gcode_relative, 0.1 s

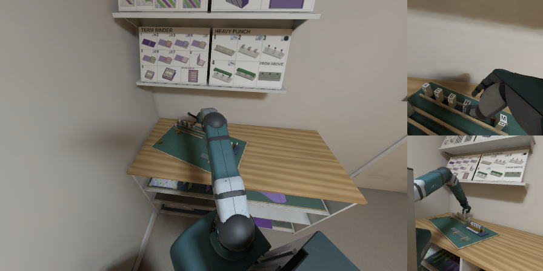R 804 -240 84, 45 30 -84, 56 -83 0, 14, tips 15 26 124, 15 67 125, 6 43 74. Base. Head -30 43. Camera 12 132 770, 63 -36 -69, -50 -87 0

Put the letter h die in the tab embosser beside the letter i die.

G91 G1 X2.0 Y1.3 Z-5.9 A0.3 B-0.7 C0.1 S14.5
